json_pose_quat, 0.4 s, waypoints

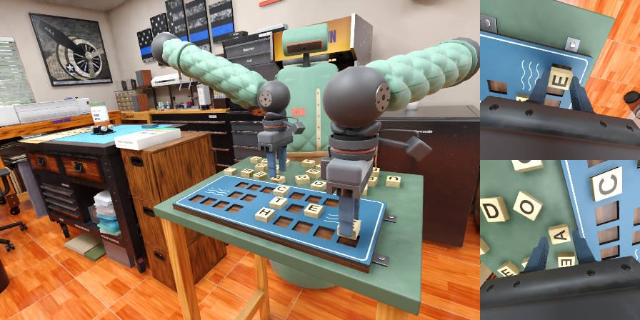R 715 -109 43, 0 0 -100, 88 -48 0, 41. L 996 35 52, 0 0 -100, 92 -39 0, 35. Base. Camera 1390 -45 297, -92 -24 -30, -22 97 -10
{"right": {"position": [0.715, -0.109, 0.043], "rotation": [0.000, -0.859, -0.511, -0.002], "gripper": 0.041}, "left": {"position": [0.996, 0.035, 0.052], "rotation": [0.001, -0.833, -0.553, -0.001], "gripper": 0.035}, "base": [0.000, 0.000, 0.000]}

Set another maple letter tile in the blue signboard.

{"right": {"position": [0.713, -0.110, 0.025]}, "left": {"position": [0.997, 0.036, 0.034], "gripper": 0.024}}
